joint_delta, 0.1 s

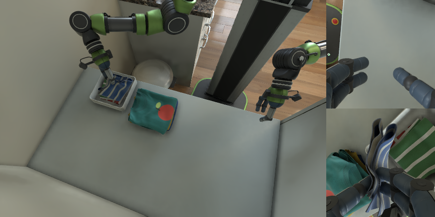R joints 54 17 85 57 -112 83, 451 -515 179, 21 18 -96, -48 -84 -26, 0, tips 0 -13 144, 12 2 146, -12 3 147. L joints -49 -35 126 -53 -68 -107, 312 132 133, 27 7 -96, 93 23 28, 33, tips 0 26 145, 12 -24 146, -12 -25 147. Torso joints 767. Base. Camera 701 -104 831, -32 -20 -93, -43 90 -5

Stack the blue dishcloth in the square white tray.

R499508467490502478501t500529483i500479487m500475485 L500500500500500500501t500500500i500500500m500500500
